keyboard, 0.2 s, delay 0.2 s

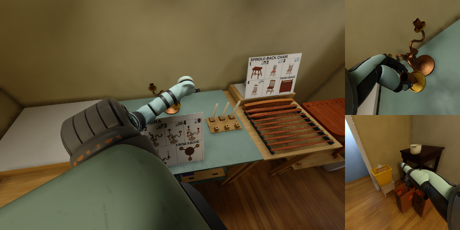R 646 449 -482, 56 67 49, 65 0 -76, 0, tips 54 81 67, 19 68 88, 4 70 94. L 21 569 594, -4 100 0, 45 2 -89, 23, tips 14 -21 104, 20 -56 105, 6 -57 105. Base. Head 54 50. Camera 786, 0 77 64, 100 0 0

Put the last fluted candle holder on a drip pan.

L> d1 f2 x14
